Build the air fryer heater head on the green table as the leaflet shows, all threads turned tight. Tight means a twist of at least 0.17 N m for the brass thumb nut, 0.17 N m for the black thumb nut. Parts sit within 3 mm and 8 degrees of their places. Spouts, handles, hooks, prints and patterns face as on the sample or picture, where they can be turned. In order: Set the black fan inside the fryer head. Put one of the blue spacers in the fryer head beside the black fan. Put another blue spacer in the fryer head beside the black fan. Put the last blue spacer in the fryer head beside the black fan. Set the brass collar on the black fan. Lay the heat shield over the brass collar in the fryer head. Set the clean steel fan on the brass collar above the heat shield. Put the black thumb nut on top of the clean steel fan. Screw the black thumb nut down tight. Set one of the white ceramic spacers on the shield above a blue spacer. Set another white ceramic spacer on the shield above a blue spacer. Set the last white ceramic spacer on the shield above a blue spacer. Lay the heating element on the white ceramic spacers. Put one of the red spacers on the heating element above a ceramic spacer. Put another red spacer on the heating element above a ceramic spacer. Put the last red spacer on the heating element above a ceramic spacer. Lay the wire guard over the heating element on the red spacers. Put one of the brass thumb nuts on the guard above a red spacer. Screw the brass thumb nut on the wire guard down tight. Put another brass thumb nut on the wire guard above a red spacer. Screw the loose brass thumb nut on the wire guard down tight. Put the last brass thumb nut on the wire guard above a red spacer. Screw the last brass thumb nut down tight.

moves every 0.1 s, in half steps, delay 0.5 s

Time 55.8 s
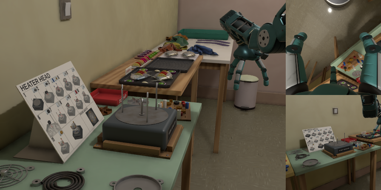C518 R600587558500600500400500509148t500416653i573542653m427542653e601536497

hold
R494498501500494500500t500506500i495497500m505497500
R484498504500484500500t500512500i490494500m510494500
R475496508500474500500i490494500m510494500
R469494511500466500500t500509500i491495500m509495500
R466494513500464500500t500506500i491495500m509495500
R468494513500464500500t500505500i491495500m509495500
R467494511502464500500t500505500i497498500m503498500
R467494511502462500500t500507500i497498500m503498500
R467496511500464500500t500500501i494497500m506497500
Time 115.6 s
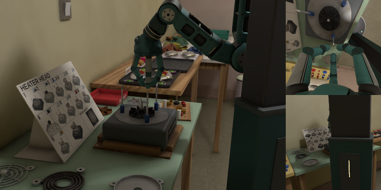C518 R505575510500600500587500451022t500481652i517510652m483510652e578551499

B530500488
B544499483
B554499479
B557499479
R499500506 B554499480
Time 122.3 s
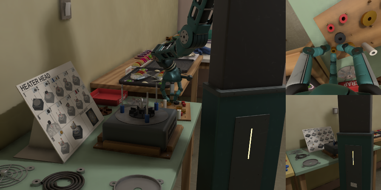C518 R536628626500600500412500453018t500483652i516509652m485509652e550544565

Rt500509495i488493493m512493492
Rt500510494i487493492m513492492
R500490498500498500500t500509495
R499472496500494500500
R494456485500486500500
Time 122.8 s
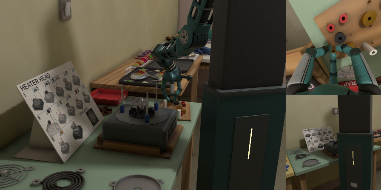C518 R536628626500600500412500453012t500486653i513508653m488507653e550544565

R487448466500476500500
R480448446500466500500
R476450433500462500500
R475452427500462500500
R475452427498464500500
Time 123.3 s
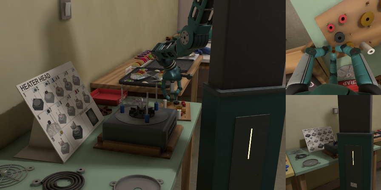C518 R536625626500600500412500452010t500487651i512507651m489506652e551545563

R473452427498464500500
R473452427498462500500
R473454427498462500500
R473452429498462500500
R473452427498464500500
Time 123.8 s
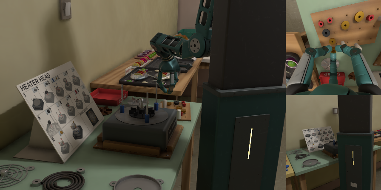C518 R531612612500600501430501429010t500487651i512507651m489506652e558550546

R475452427498464500500
R475454429498464500500
R473454429498462500500
R473454429498462500500
R473454427498464500500
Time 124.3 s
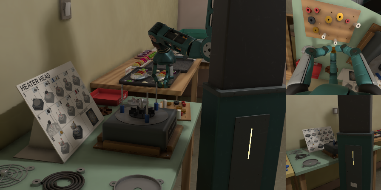C518 R524599593500600500458500409010t500487651i512507651m489506652e566551535

R473458427498464500500
R471464425498464500500
R471472423498464500500
R470480421498464500500
R470488421498462500500
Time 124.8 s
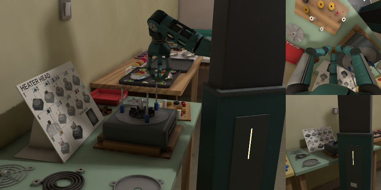C518 R517586574501600500490500400010t500487651i512507651m489506652e573551533

R468496418498462502500
R468504418498464500500
R470512418498464500500
R473522427498464500500
R479532442498466500500
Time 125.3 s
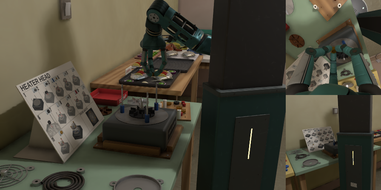C518 R510578554501600500523500403010t500487651i512507651m489506652e572551535

R487536464498472500500
R493534481498478500500
R497524494498486502500
R500512498
hold
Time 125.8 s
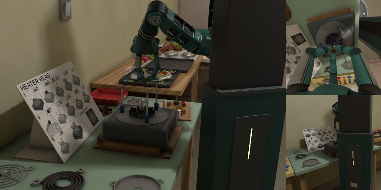C518 R502579533501600500555500416010t500487651i512507651m489506652e568551536

hold
hold
R501510504
R501520506
R501522504
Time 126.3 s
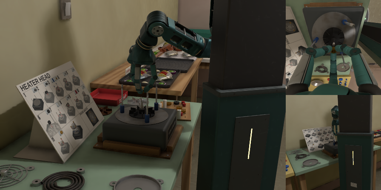C518 R500586528500600500568500427010t500487651i512507651m489506652e570551537

R500518500
R500514500
R500512500
R500512500
R500510500
R500506500
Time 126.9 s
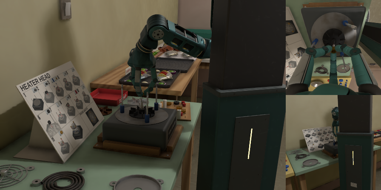C518 R500590528500600500568500427010t500487651i512507651m489506652e572551538

hold
hold
hold
R500518500
R502536500
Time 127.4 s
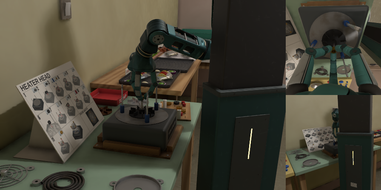C518 R500593528500600500568500427010t500487651i512507651m489506652e572551538

R500540500
R500534500
R500520500
hold
R500500500500500500500
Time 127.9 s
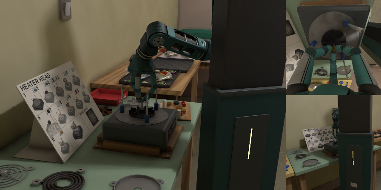C518 R500596528500600500568500427010t500487651i512507651m489506652e573551538

hold
Rt500506497i490496495m509495495
R498498500t500502499i497498498m503498498
Rt500499500i501500500m499500500
R500496500t500499500i501501500m499501500
R500492500t500498500i501501500m499501500
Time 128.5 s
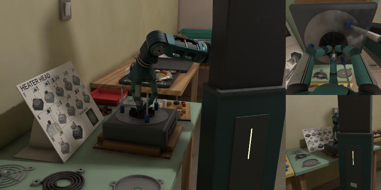C518 R501602528500600500568500427010t500487651i512507651m489506651e574551539

R500480500t500498500i502501500m498501500
R500466500t500497500m498501500
R500444500t500498500m498501500
R500426500t500498500i501501500m497501500
R500420500t500498500i501501500
R500426500t500498501
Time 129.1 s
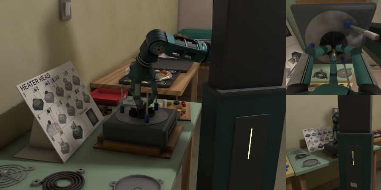C518 R500600528500600500568500427014t500485652i514508652m487508652e574551539

R500442500i501501501
R500460500m499501501
R500480500
hold
hold
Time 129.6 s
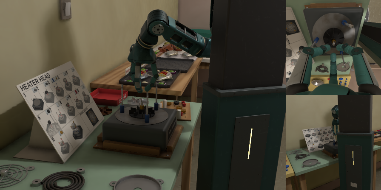C518 R500583528500600499568500427020t500481652i516509652m484509652e570551537

hold
B496500501
B486500503
B472500508
B459499512
B448499516
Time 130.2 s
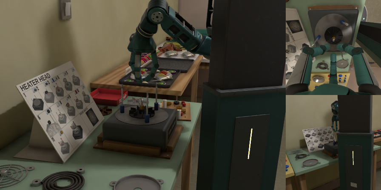C518 R501576528500600500568500427023t500480653i517510653m482510653e566551536

B441499516
B438499517
B439499517
B445499515
B454499512
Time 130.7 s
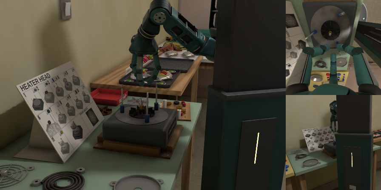C518 R503576518500600499569499428023t500480653i517510653m482510653e569551526

B467500508
B481500504
hold
hold
hold
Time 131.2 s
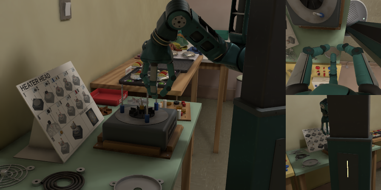C518 R512576483500600500574500432023t500480653i517510653m482510653e577551496

hold
hold
hold
hold
hold
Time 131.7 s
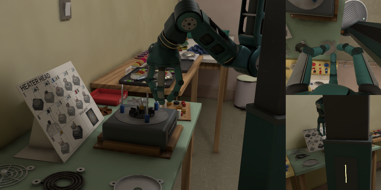C518 R516576473500600500575500434023t500480653i517510653m482510653e580551487

hold
R493514491500504500500t500495500i504502500m496502500
R486528474500508500500t500490500i509505500m492505500
R479542457500512500500t500485500i513508500m487507500
R472554449500516500500t500483500i516509500m485509500
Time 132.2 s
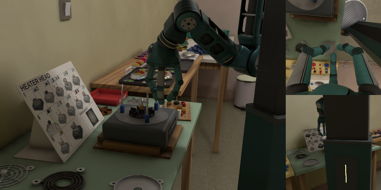C518 R516576473500600500575500433023t500480653i517510653m482510653e580551487

R467564442500518500500t500482500i516510500m484510500
R465568440500520500500t500482500i517510500m483510500
R464570436500520500500t500482500i517510500m483510500
R466570436500520500500t500482500i517510500m483510500
R469572440498520502500t500482499i516509499m483510499
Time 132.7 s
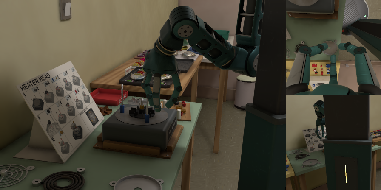C518 R514580470500600500572500431035t500474653i522513653m478513653e578551486

R472574446498520502500t500482499i516509499m484509499
R478574459500520500500t500485499i514508499m486508499
R484570474500518500500t500490500
R492556487498512500500i505503500
R499538496498508500500
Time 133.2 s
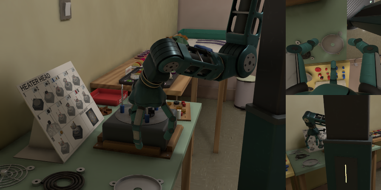C518 R504600452501600500558500418096t500443653i549528653m452528653e566549477

R502518500
hold
R500500500
hold
R500502502
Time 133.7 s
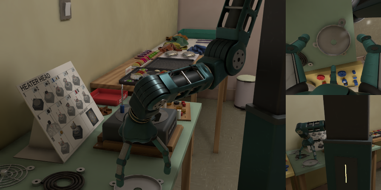C518 R498618443500600500544500410138t500422652i567539652m433539652e556546467

R500512500
R500526500
R500534500
R500538500
R500532500
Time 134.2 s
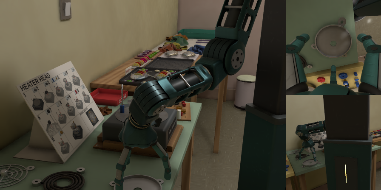C518 R499620442500600500542500409139t500422652i568539653m433539652e555545467

R500524500
hold
R500504500
hold
hold
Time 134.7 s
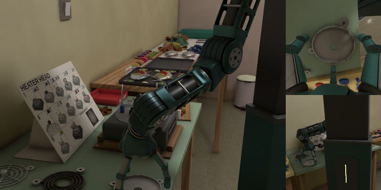C518 R498628443500600500542500409139t500422652i568539653m433539652e553544465

Rt500504500i498499500m503498500
Rt500507500i496498500m505497500
Rt500506500i496498500
Ri496498500m504497500
Ri496498500m505497500
Rt500501500i496498500
Rt500502500i501500500m500500501
Rt500501501i497498501m504498501
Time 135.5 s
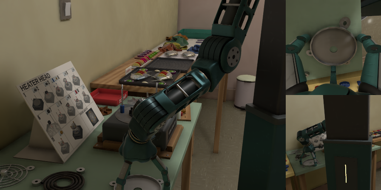C518 R498630443500600500542500409133t500425652i566538653m436537652e552543464

Rt500505502i491495502m510494502
Rt500510502i484491502m517490501
R500496500t500512501i483490502m518490501
R500480500t500511501
R500456502m516491501
R502428512500498500500
R501410522500496500500
R501404534500496500500
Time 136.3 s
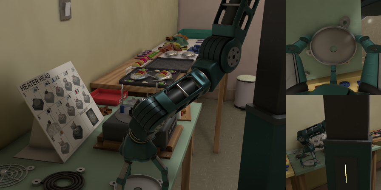C518 R498630443500600500542500409124t500429653i562536653m440534653e552543464

R501404548500496500500
R501410561500496500500
R502416570502496500500
R501424579502496500500
R502430583500496500500
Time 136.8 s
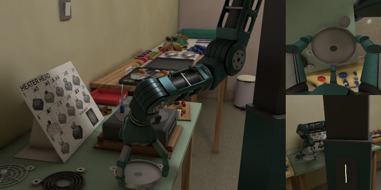C518 R498619444500600500543500410123t500430653i561535653m441534653e557546469

R503434587500496500500
R501438589500494500500
R501448593
R500456599502496500500
R501468603502496500500
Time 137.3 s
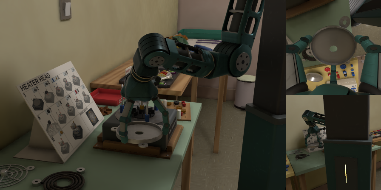C518 R499593461500600500547500412123t500430653i561535653m441534653e564549478

R504480607502496500500
R504490607502496500500
R504496607502496500500
R501500601502496502500
R501500591502496502500
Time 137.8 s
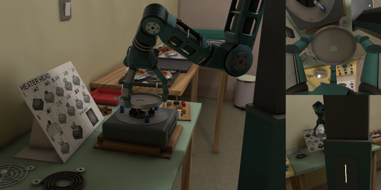C518 R500578485500600499550499414123t500430653i561535653m441534653e566550484

R500500571
R501498548502498500500
R502498524
hold
hold
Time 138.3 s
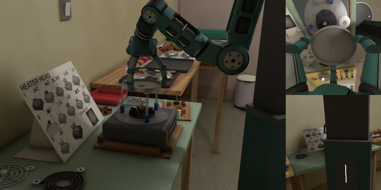C518 R500576513500600499554499416123t500430653i561535653m441534653e567550489

hold
hold
hold
R499504506
R500506512
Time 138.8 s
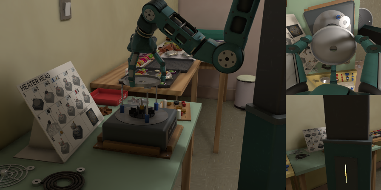C518 R501576525500600500555500417123t500430653i561535653m441534653e565550491

R500508516
R500508516
R500510512
R499512504
R500514500
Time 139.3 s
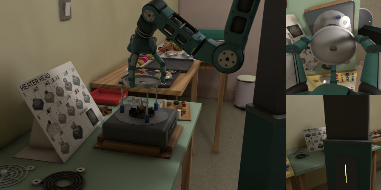C518 R501577525500600500555500417123t500430653i561535653m441534653e565550491

R502512498
R502512500
R500512500
hold
R500502500i484489502
